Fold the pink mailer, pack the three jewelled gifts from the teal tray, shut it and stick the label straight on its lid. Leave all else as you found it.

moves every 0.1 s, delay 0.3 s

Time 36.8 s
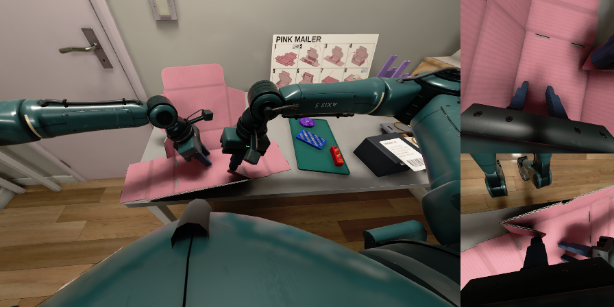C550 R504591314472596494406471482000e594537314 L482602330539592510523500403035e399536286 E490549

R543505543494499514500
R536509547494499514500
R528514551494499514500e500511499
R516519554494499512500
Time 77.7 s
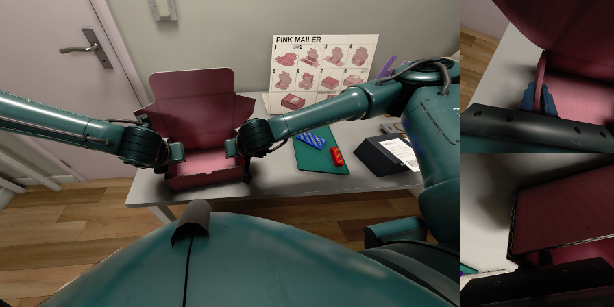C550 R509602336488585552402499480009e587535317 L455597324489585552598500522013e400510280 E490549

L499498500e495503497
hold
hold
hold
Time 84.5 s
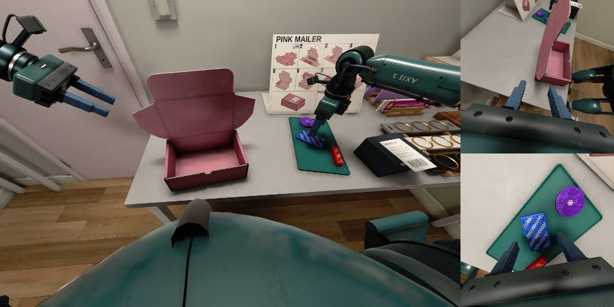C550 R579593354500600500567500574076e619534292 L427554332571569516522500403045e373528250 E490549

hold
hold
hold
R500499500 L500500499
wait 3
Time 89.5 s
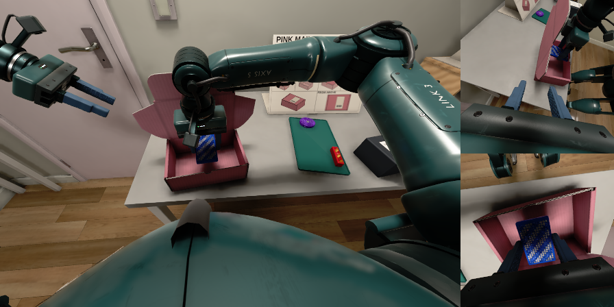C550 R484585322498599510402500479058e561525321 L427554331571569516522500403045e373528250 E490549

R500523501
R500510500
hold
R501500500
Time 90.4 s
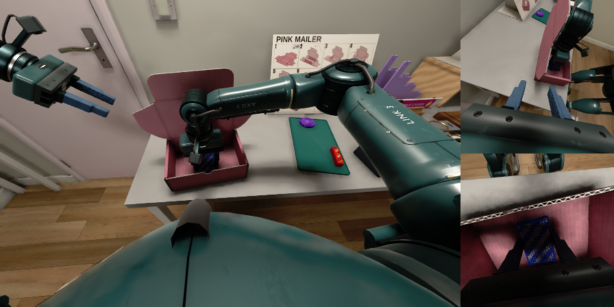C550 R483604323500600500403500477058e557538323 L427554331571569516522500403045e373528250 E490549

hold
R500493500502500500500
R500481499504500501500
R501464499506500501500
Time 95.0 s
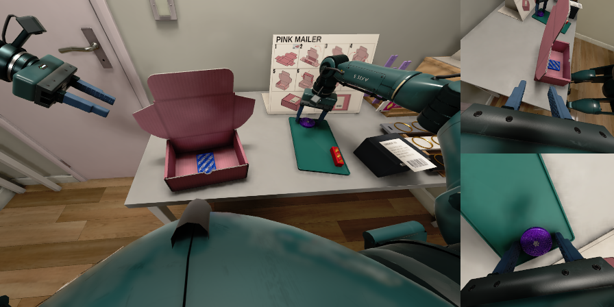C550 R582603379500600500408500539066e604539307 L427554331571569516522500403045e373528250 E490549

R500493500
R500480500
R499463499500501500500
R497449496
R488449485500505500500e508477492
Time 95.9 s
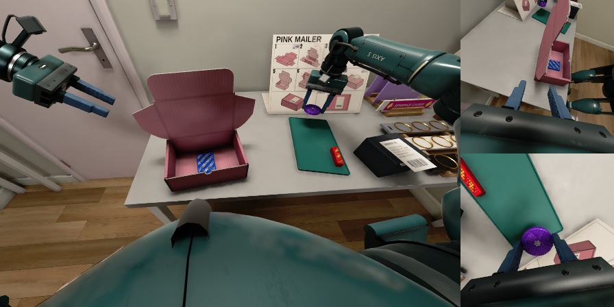C550 R580585376500600500409499542059e606532306 L427554331571569516522500403045e373528250 E490549

R453501446499520501500
R452501447500520501500
R448500451500520501500e493494506
R443501457501520502500e482491515
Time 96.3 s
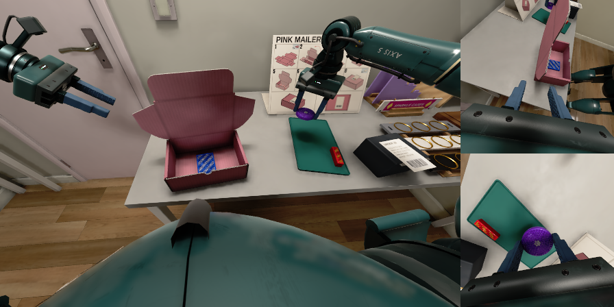C550 R563579357500600501423500564059e612530300 L427554331571569516522500403045e373529250 E490549

R438501465502519502500e472490523
R434501474503518503500e461491529
R431500482505517504500e454490530
R430502486505516504500
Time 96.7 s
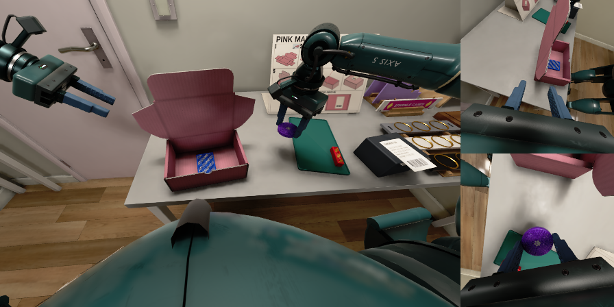C550 R543579336500600502444498583059e609527302 L427554331571569516522500403045e373528250 E490549

R431504488505515503500
R443516491502512502500
R465533495497508500500
R485548499493504499500
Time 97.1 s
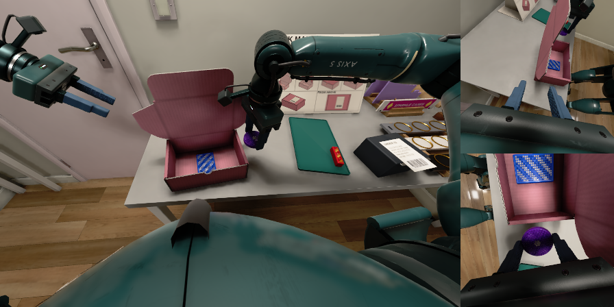C550 R515579328498600509466491594059e591523314 L427554331570569516522500403045e373528250 E490549

R496552502491501499500
R499542501493500499500
R500525501e498510501
R500510500 Le500499500
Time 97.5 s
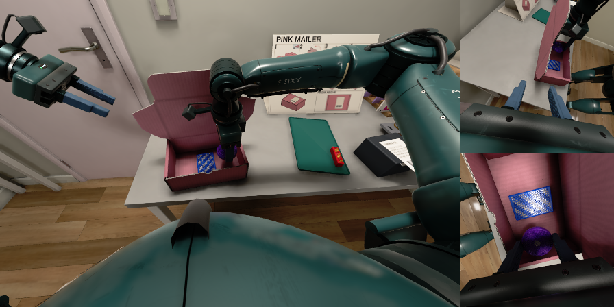C550 R499591325499600507478493597059e574528320 L427554331570569516522500403045e373528250 E490549

hold
hold
hold
R500500500
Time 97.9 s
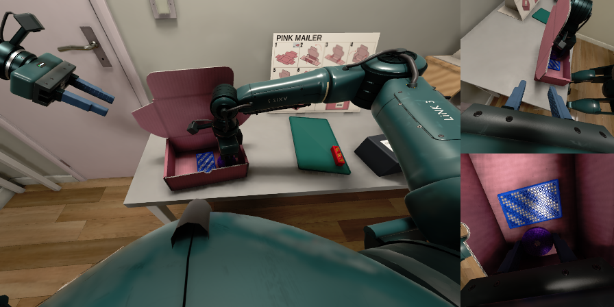C550 R499603325500600500478500598059e572533321 L427553331570569516522500403045e373528250 E490549

R500500500500500500515
hold
hold
hold
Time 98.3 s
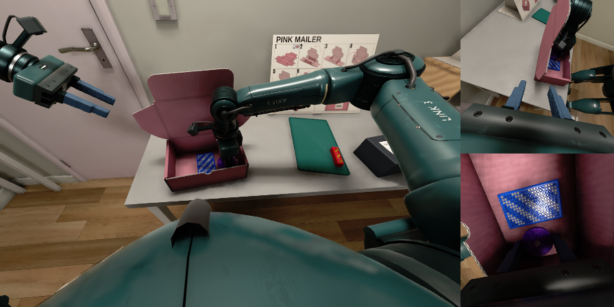C550 R499604325500600501478500598059e572534321 L427554331571569516522500403045e373528250 E490549

R500493500501500500500
R500480499503500501500
R501464499506500502500
R502451498508499502500
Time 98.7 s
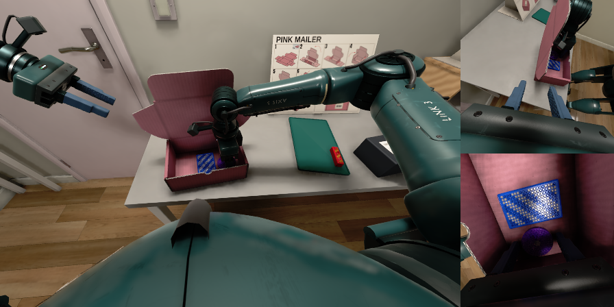C550 R499604325500600501478499598074e572534321 L427554331571569516522500403045e373528250 E490549

R514452499508495501500
R535465501505487500500
R554480503502480499500
R564492504499476498500
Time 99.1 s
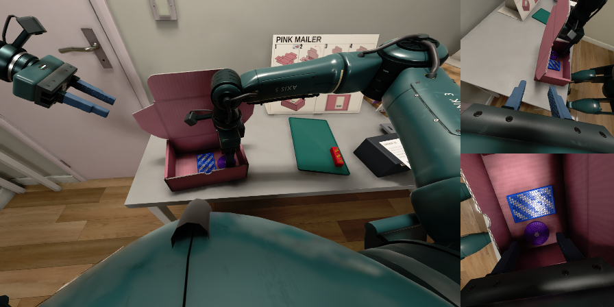C550 R499590325498600508478492597074e575527320 L427554331571569516522500403045e373528250 E490549

R567498504498475497500
R569500505498475497500
R569500505498474497500
R569500505497474497500
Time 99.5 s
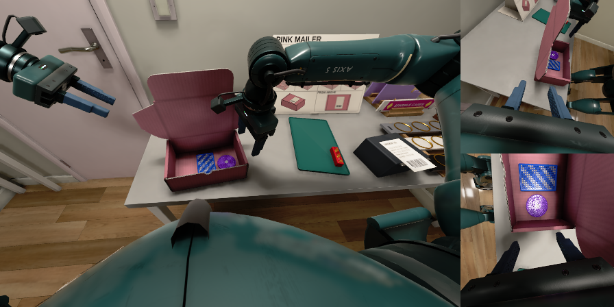C550 R518580326496599512454488588074e595524312 L427554331571569516522500403045e373528250 E490549

R569500505497474496500
R569500505498474496500
R568500505498474496500
R569499505498474497500
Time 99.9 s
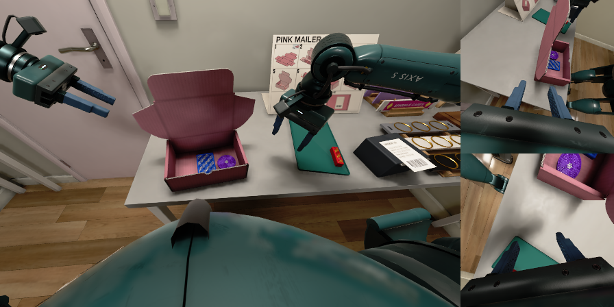C550 R547580328495600507425492566074e617530294 L427554331571569516522500403045e373528250 E490549

R564506504498476497500
R555519504498479497500
R539528503499485497500
R520530502499492498500
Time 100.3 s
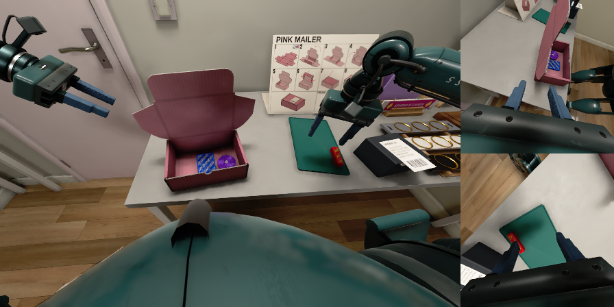C550 R575580330497600502406497535074e629535276 L427554331571569516522500403045e373528250 E490549

R506522501
R501511501
hold
hold
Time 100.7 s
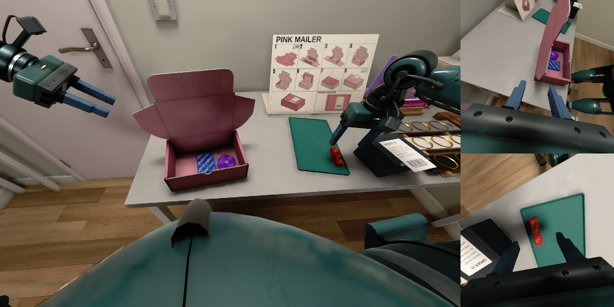C550 R592589331500600500401500514074e632537268 L427554331571569516522500403045e373528250 E490549

hold
R499507500501500500460
R499515500500501500460
R500523499500502500460
R500526500500502500468
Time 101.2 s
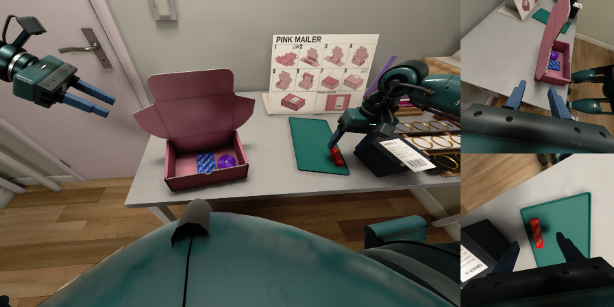C550 R592592331500600500401500513074e632538268 L427554331571569516522500403045e373528250 E490549

R500520500
R500511500
R500504500
hold
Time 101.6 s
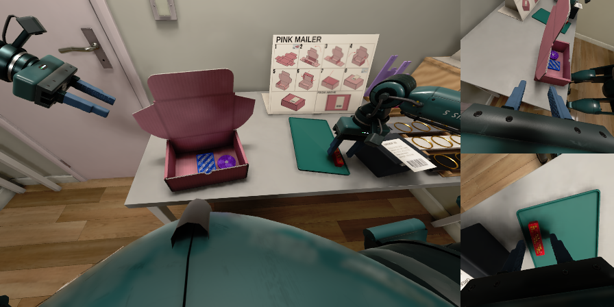C550 R592600331500600500401500515045e632538268 L427554331571569516522500403045e373528250 E490549

hold
R500500500500500500483
hold
hold
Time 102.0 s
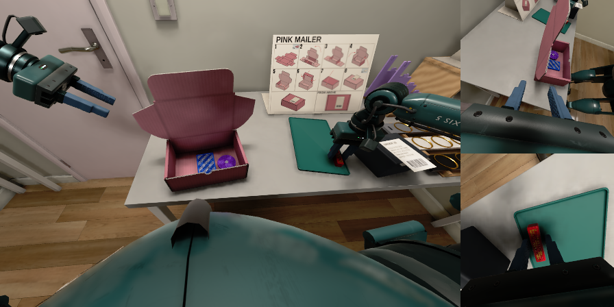C550 R592603331500600500401500515031e632539269 L427554331571569516522500403045e373528250 E490549

hold
R500498500
R500487500
R499473500
R497458500
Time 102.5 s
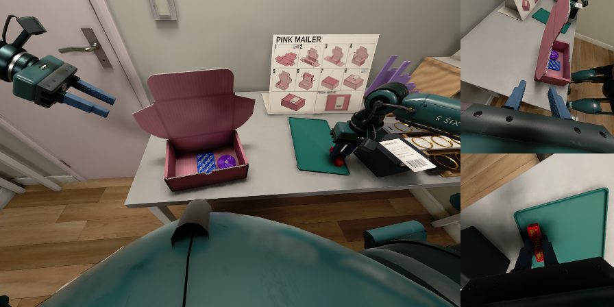C550 R592603331500600500401500515019e632539269 L427554331571569516522500403045e373528250 E490549

R492449500500499500500
R473456501500497500500
R454470502500494500500
R440486502499492500500
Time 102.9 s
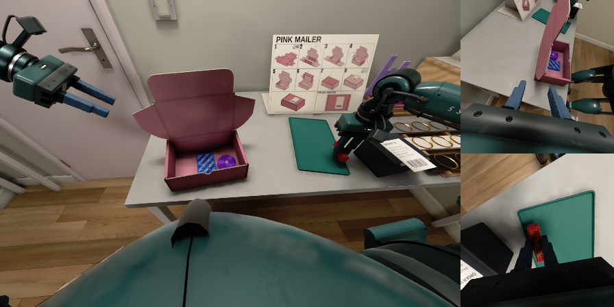C550 R592593331500600500401500515019e632538268 L427554331571569516522500403045e373528250 E490549

R434495502499491500500e477490545
R432500501500491500500
R432500501501492501500
R433500499501492501500
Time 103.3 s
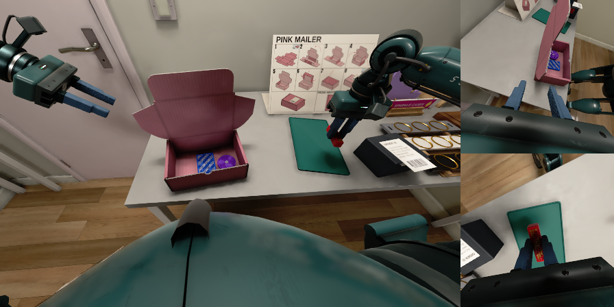C550 R575580332500600500400500508019e627536279 L427554331570569516522500403045e373528250 E490549

R432500497502493501500
R433500493502494501500e457494538
R433500491503495501500e452492535
R434500490503496501500e449491531
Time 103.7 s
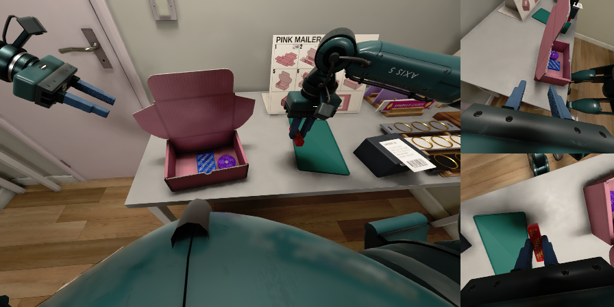C550 R547580332500600501400501496019e614532298 L427554331570569516522500403045e373528250 E490549

R434500489504496501500
R434500488504496501500
R433499488504496501500
R434500488503496501500
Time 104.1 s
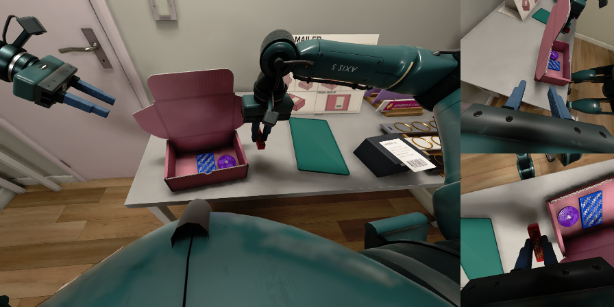C550 R520580328500600504401500489019e593529313 L427554331570569516522500403045e373528250 E490549

R434501488503496502500
R436504489503496501500
R441510490502496501500
R460526494498497500500
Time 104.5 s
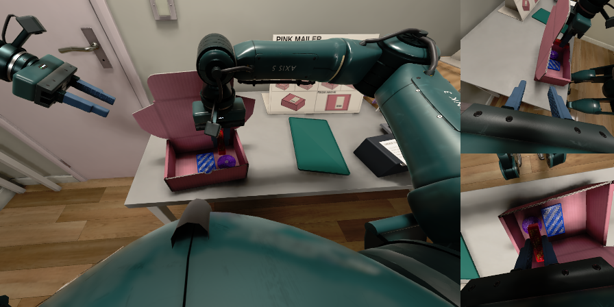C550 R492579323499600510401501483019e567527321 L427554331570569516522500403045e373528250 E490549

R481541499494499499500
R495549502491500499500
R499545502492500499500
R500531501495500499500
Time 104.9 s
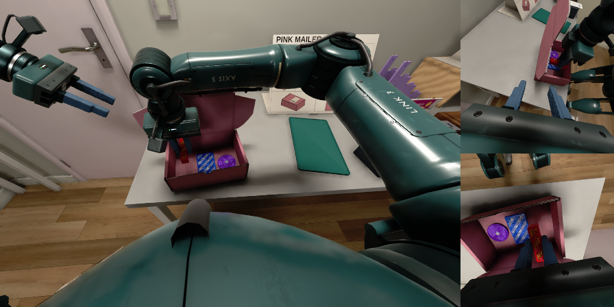C550 R469584319498599511402501478019e545529321 L427554331571569516522500403045e373528250 E490549

R500516500
R500505500
hold
R501500500
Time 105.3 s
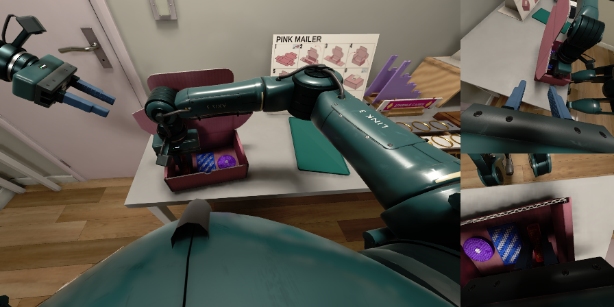C550 R468602319500600500402500478019e542540321 L427554331570569516522500403045e373528250 E490549

hold
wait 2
R500500500500500500515
hold
hold
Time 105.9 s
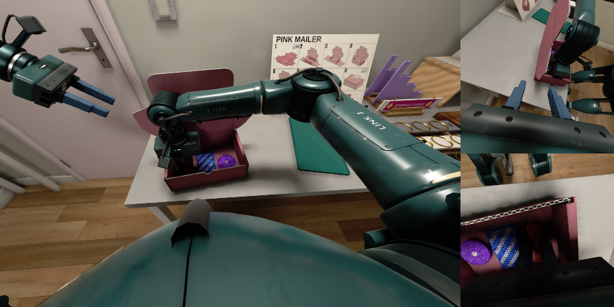C550 R468603319500600500402500478019e542541321 L427554331571569516522500403045e373528250 E490549

hold
hold
hold
R500493500501500500500
